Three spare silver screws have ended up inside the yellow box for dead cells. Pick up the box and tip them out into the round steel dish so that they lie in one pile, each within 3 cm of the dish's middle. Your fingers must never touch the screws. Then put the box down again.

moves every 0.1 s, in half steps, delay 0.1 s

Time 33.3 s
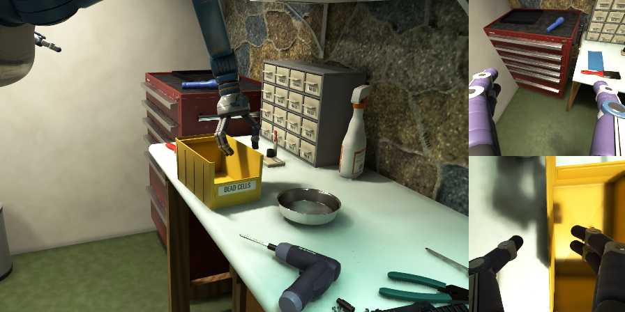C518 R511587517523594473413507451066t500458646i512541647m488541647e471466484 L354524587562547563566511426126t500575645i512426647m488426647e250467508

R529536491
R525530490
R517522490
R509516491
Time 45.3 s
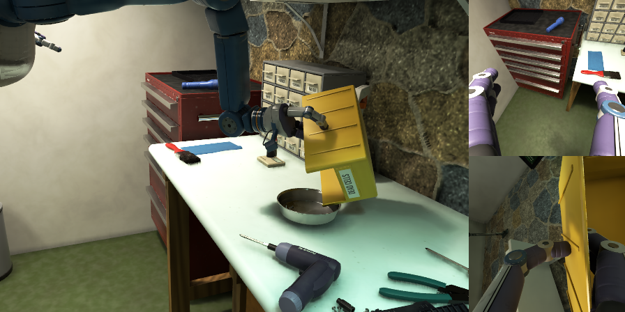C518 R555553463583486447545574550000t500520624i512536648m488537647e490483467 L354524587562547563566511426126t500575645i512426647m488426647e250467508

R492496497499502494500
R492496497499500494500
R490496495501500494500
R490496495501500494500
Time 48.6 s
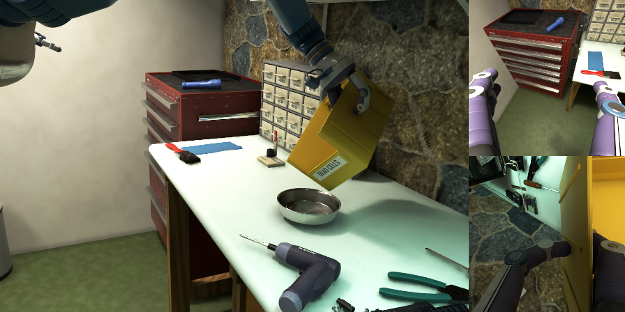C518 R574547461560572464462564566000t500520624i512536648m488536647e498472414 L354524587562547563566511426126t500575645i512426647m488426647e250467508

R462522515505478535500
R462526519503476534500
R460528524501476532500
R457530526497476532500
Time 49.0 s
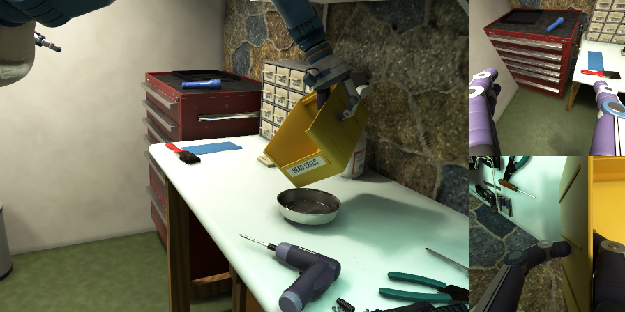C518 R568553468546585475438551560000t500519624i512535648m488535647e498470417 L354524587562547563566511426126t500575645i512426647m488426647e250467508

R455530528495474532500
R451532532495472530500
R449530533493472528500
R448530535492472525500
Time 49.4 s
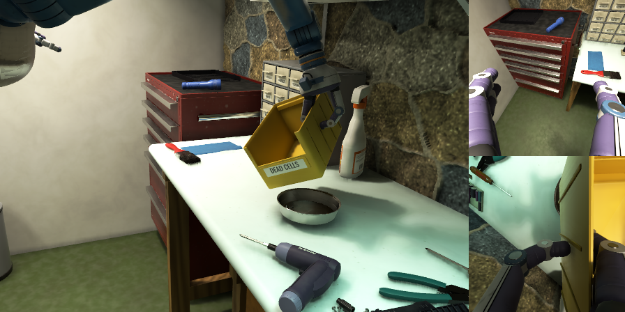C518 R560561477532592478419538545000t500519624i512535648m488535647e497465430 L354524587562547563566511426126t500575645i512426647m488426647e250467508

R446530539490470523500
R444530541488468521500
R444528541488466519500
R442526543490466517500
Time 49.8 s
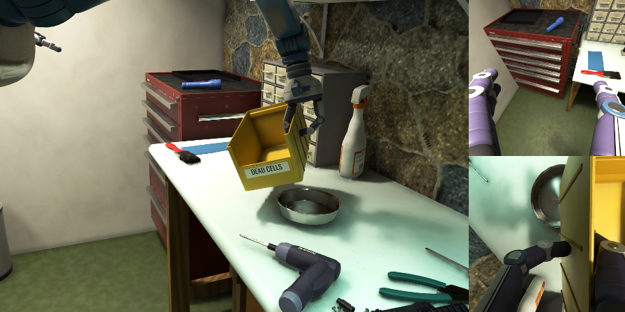C518 R550569487522595476407528523000t500520624i512535648m488535647e494464447 L354524587562547563566511426126t500575645i512426647m488426647e250467508

R442524543491466515500
R440524545489464513500
R440524545489462513500
R438522544491462511500
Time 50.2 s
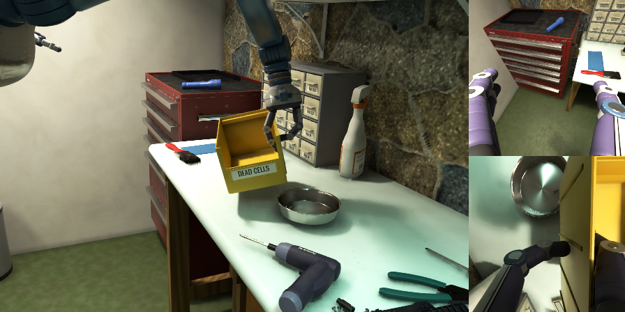C518 R539576499519594473402519496000t500519624i512535648m488535647e488466462 L354524587562547563566511426126t500575645i512426647m488426647e250467508

R435522546491462509500
R436526544491462505500
R436532542493462505500
R445546533495468506500
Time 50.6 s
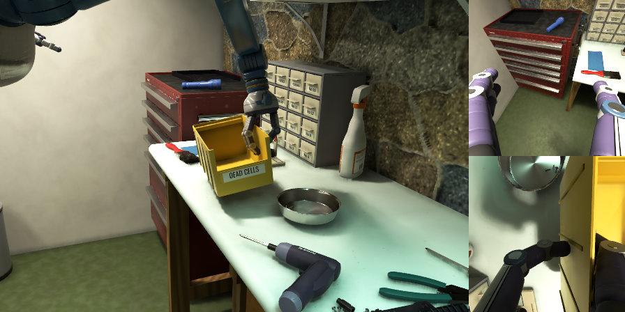C518 R526582510522594472406513469000t500519624i512535648m488535647e480468475 L354524587562547563566511426126t500575645i512426647m488426647e250467508

R458554524498476504500
R477548508498486504500
R494530497
R499520490
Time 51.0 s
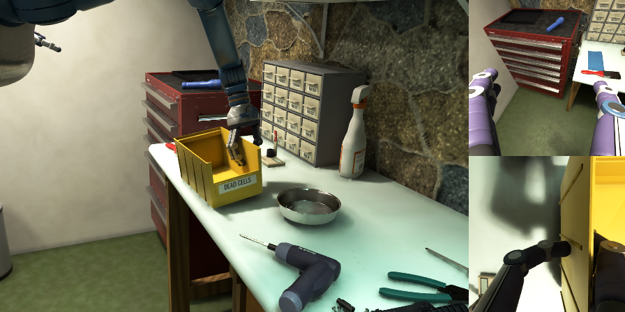C518 R518593517525593474413510452000t500520623i512536648m488535647e474474484 L354525587562547563566511426126t500575645i512426647m488426647e250467508

R499514488
R499504492
hold
R501498492
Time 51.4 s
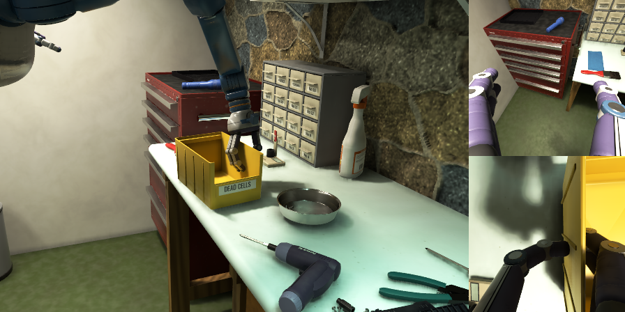C518 R517597517523594473413507451001t500519624i512536648m488536647e474478485 L354524587562547563566511426126t500575645i512426647m488426647e250467508

hold
Rt500499502i500508500m500508500
Rt500476520i500514500m500513500
Rt500474520i500518499m500518499
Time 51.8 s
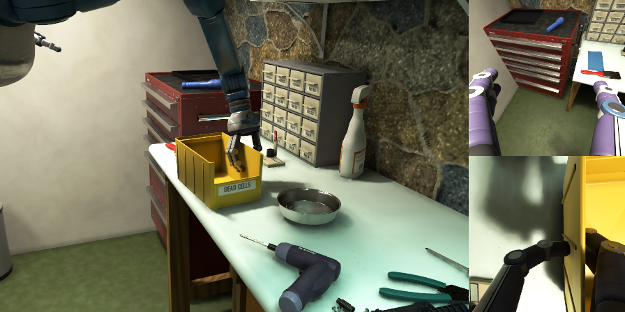C518 R518597517523594473413507451002t500519624i512537648m488538647e474478485 L354524587562547563566511426126t500575645i512426647m488426647e250467508

R501496494500500498500t500475516i500509499m500509499
Rt500482506i500498499m500498500
Rt500486501i500493499m500493500
Rt500485500
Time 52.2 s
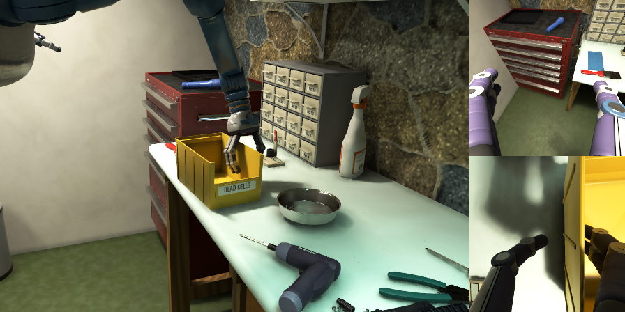C518 R518597517523594473413508451043t500490646i512550647m488551647e474478485 L354524587562547563566511426126t500575645i512426647m488426647e250467508

Rt500480501
Rt500478501
Rt500479500i500499500m500499500
hold
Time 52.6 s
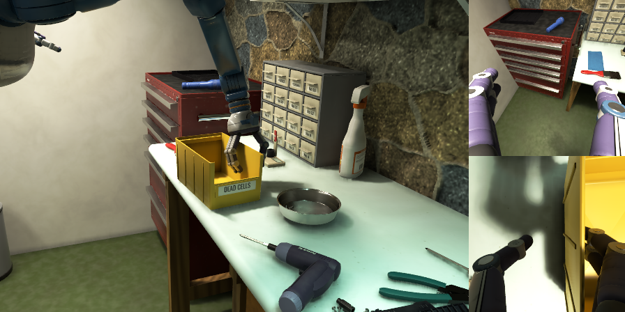C518 R518597517523594474413508451060t500468647i512545647m488545647e474478485 L354524587562547563566511426126t500575645i512426647m488426647e250467508

Rt500493499
hold
hold
hold
hold
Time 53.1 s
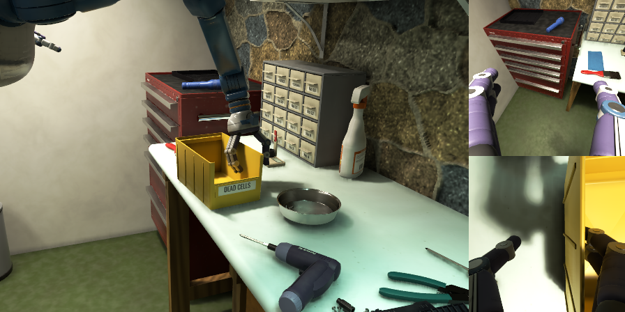C518 R518597517523594474413508451073t500455645i512545647m488545647e474478485 L354524587562547563566511426126t500575645i512426647m488426647e250467508

R501498492
hold
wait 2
R494484495t500488500i500512500m500512500
R488470497t500483500i500516500m500516500
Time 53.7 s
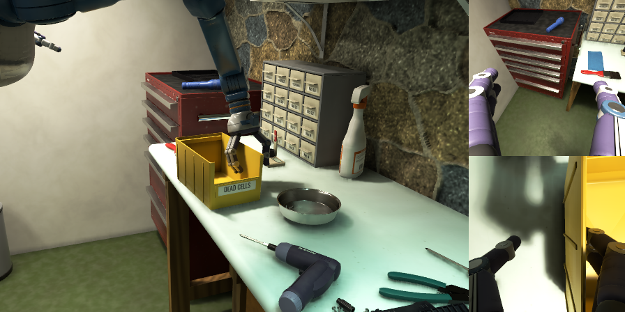C518 R518597517523594474413508451073t500455645i512545647m488545647e474478486 L354524587562547563566511426126t500575645i512426647m488426647e250467508

R476452498t500486500
R466438499
R464430503
R469424507
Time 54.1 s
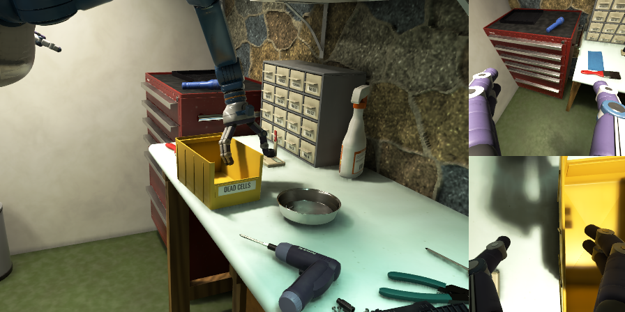C518 R513589518523594474413508451104t500439646i512560647m488560647e472470485 L354524587562547563566511426126t500575645i512426647m488426647e250467508

R477426510
R481428512
R485440509
R489454505
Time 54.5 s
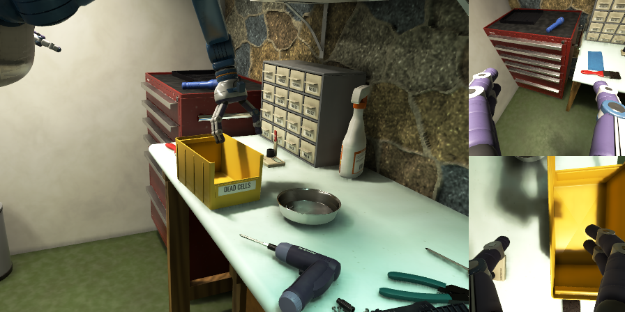C518 R508575521524594474413508451105t500438646i512560647m488560647e468459483 L354524587562547563566511426126t500575645i512426647m488426647e250467508

R496474500
hold
hold
R501498494
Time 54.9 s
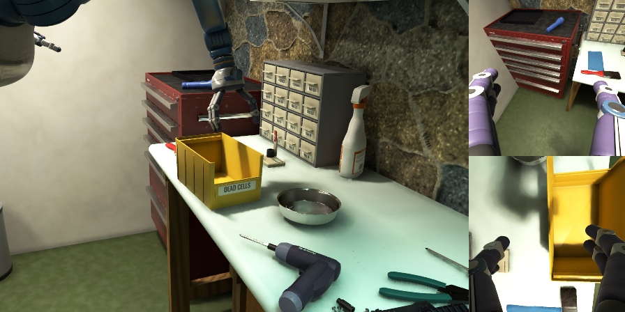C518 R506569523524594474413508451105t500438646i512560647m488560647e466455482 L354524587562547563566511426126t500575645i512426647m488426647e250467508

R501496494t500507500i500494500m500495500
R507492489500508496500t500514500i500488500m500489500
R514486483503518492500t500512500i500488500m500488500
R520482478505526486500i500488500m500489500
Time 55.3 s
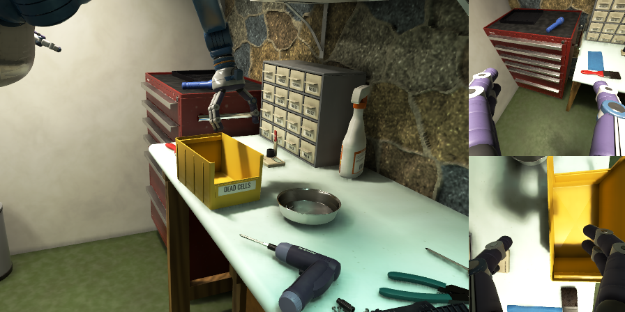C518 R507569522524593473412509453093t500445646i512555647m488555647e466455482 L354524587562547563566511426126t500575645i512426647m488426647e250467508

R525478474505532484500t500503500i500488500m500488500
R527478472505534484500t500503500i500488500m500488500
R527478472506536482500t500506500i500488500m500488500
R527480474506536482500t500508500i500488500m500488500
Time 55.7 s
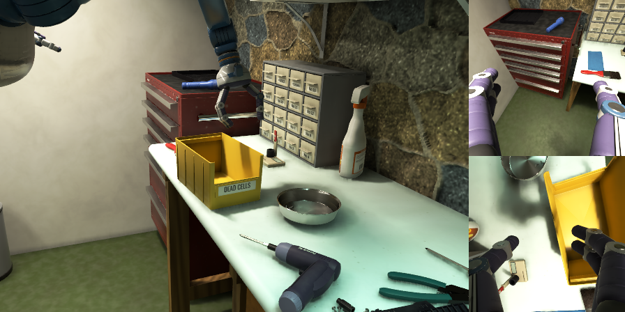C518 R511565519526592472406518472071t500452646i512540647m488541647e468453479 L354524587562547563566511426126t500575645i512426647m488426647e250467508

R527480474506536482500t500509500i500488500m500488500
R527482472505536484500t500511500i500495500m500489500
R529482473506534482500t500512500i500494500m500494500
R529484471506536482500t500512500m500496500
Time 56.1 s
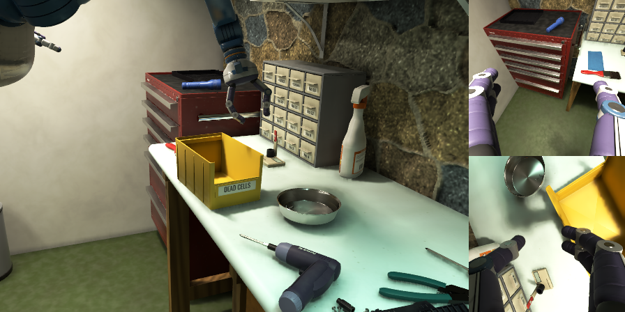C518 R518561514529590468405531500045t500465646i512527647m488526647e472452474 L354524587562547563566511426126t500575645i512426647m488426647e250467508

R527486472506536482500t500503499i500495499m500496499
R525488472503534484500t500512496i500489497m500489497
R527488472503536484500t500506499i500496499m500496499
R527490472506536482500t500513497i500493498m500493498
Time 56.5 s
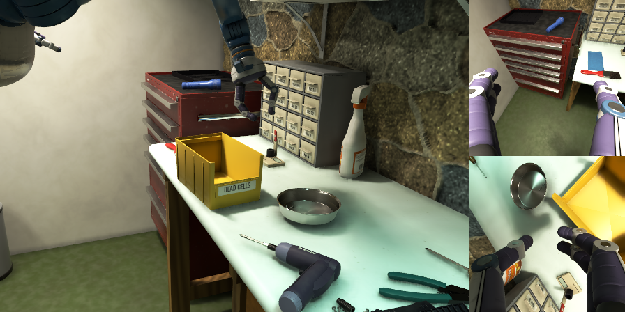C518 R523559510531588464412541524025t500476644i512519645m488518645e474453472 L354524587562547563566511426126t500575645i512426647m488426647e250467508

R527492472506536482500t500498502i500505502m500506502
R527492472506534482500
R527494470505534484500
R527496470506536482500
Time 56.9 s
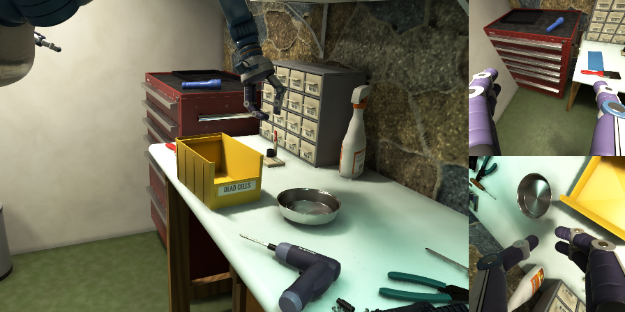C518 R528558507532586461424548544025t500478645i512521646m488521646e476454471 L354524587562547563566511426126t500575645i512426647m488426647e250467508

R527496470506536482500i500501500m500501500
R527498472503534484500
R527498472505534484500
R525500470506536482500
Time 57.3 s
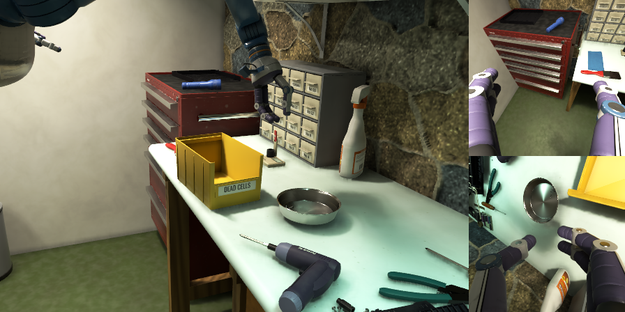C518 R534558502531585457443553563030t500476646i512523647m488523647e479457469 L354524587562547563566511426126t500575645i512426647m488426647e250467508

R525500470506536482500
R525502470503534484500
R525502470503534484500
R527504470506536482500
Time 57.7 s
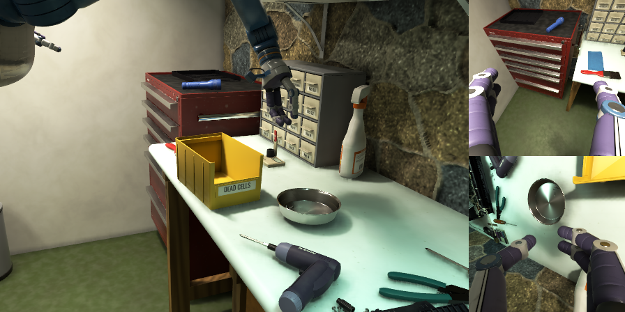C518 R539559498529583453466555576030t500476646i512523647m488523647e482460468 L354524587562547563566511426126t500575645i512426647m488426647e250467508

R527504470506536482500
R527504470506536482500
R523504470505534484500
R521502472505530484500
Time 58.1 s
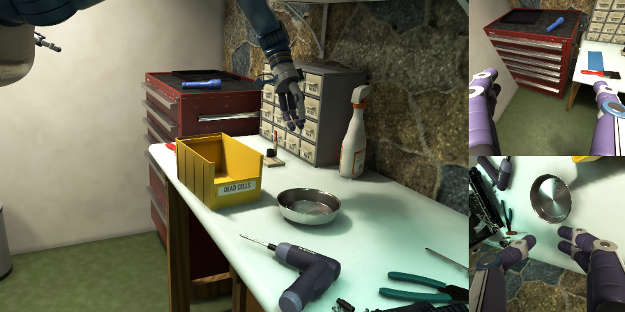C518 R545561494526582449493554584030t500476646i512523647m488523647e484465468 L354524587562547563566511426126t500575645i512426647m488426647e250467508

R516502475503524488500
R512500479501518490500
R506498482501514494500
R501496486500508496500
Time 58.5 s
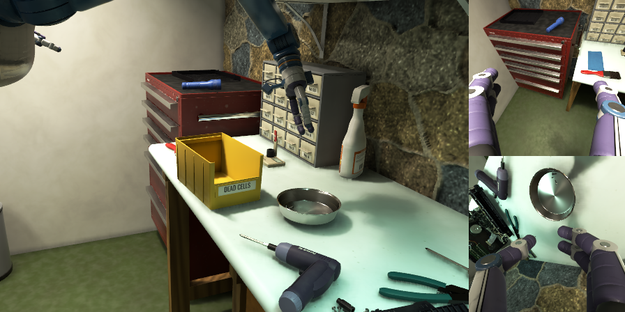C518 R549562491524582447512551585030t500476646i512523647m488523647e486469468 L354524587562547563566511426126t500575645i512426647m488426647e250467508

hold
R497494488
hold
hold
R497502488e491552533 L471500483e515486509
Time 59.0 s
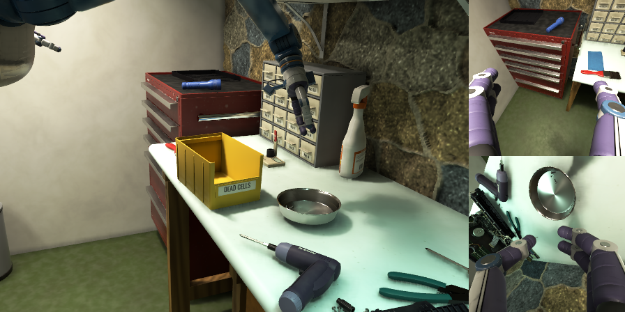C518 R549562490523582447515551585030t500476646i512523647m488523647e486470468 L354524587562547563566511426126t500575645i512426647m488426647e250467508

R497516488e491566533 L471514483e515500509
R497534490e491582535 L471530483e515514509
R497546490e490592537 L473542485e519518514
R497550490e491596535 L473546485e519522514
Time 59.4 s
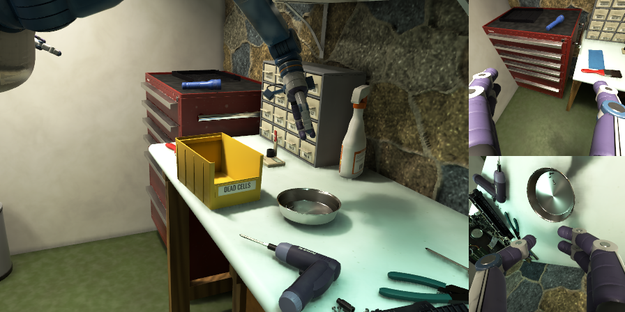C518 R549566490523582447515551585030t500476646i512523647m488523647e486473468 L354528586562547563566511426126t500575645i512426647m488426647e250471508

R497546490e491594533 L473544485e515526511
R497542490e491590533 L473538483e513530509
R497540490e491590531 L471538483e513530509
R497540490e491588531 L471536483e511530509
